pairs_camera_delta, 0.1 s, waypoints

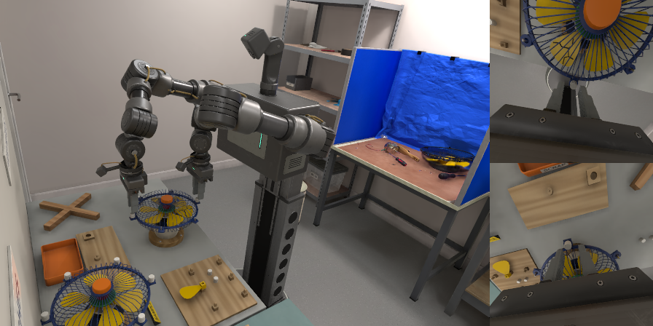R -363 139 1055, -11 90 43, -53 -41 74, 28. L -168 110 1174, -11 90 42, -58 -40 71, 28. Base. Camera 768, 11 -90 -42

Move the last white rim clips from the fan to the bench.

R: position x=-3 y=+21 z=+1 rotation rx=-0.4 ry=-1.0 rz=-0.3 | L: position x=-5 y=+13 z=+12 rotation rx=+0.1 ry=+0.6 rz=+0.5 | base forward=+0 left=+0 turn_left=+0.0
